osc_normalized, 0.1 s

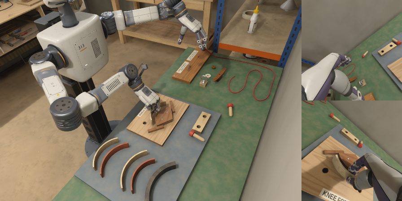R 514 -41 69, 0 0 -100, 100 -3 0, 2, tips 15 38 124, 23 54 126, 7 55 125, -10 42 56, -22 42 50. L 585 220 298, 0 0 -100, -100 0 0, 96, tips 15 12 123, 21 -106 124, 4 -106 125, -13 -107 122, -28 -104 102. Base. Camera 950 -604 831, -44 56 -70, 84 54 -10

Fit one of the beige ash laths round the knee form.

[-0.003, -0.002, -0.004, 0.000, 0.000, 0.000, 1.00, 0.000, 0.000, 0.000, 0.000, 0.000, 0.000, 0.000, 0.000, 0.000, 0.000, 0.000, 0.000, 0.000, 0.000, 0.000, 0.000, 0.000, 0.000, 0.000, 0.000, 0.000, -1.00, 0.000, 0.000, 0.000, 0.000, 0.000, 0.000, 0.000, 0.000, 0.000, 0.000, 0.000, 0.000, 0.000, 0.000, 0.000, 0.000, 0.000, 0.000]
